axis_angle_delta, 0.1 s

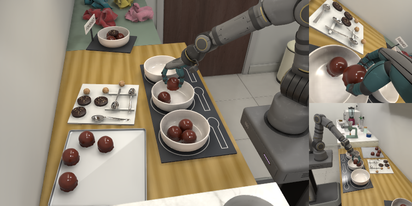R 418 -216 86, 0 0 -100, 81 -59 0, 41, tips 13 10 104, 18 64 105, 3 64 105. Base. Camera 625 615 697, -13 -76 -64, -99 16 0

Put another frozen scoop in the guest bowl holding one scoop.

position: -0.9 -0.9 -3.8; rotation: 0.32 -0.75 -0.58 0.1; gripper: 2.7; thumb: 0.0 0.6 0.0; index: 0.0 -0.4 0.0; middle: 0.0 -0.2 -0.1
base: 0.0 0.0 0.0
